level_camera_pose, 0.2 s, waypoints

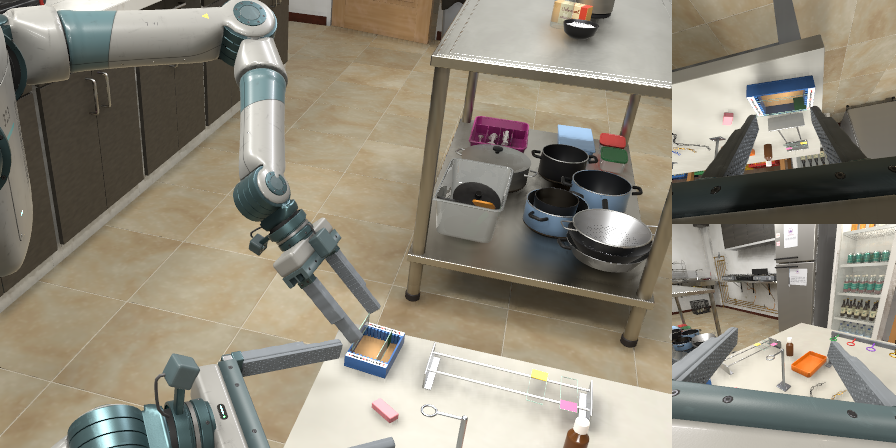R 51 557 593, 91 7 41, 39 17 -90, 128. L 82 711 937, 65 71 -27, 38 0 93, 74. Camera 1514, 3 50 87, 100 -6 0
R513639398591507541539517410128 L520678484565571473538500593074

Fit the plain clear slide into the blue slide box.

L520679484565571473538501593072
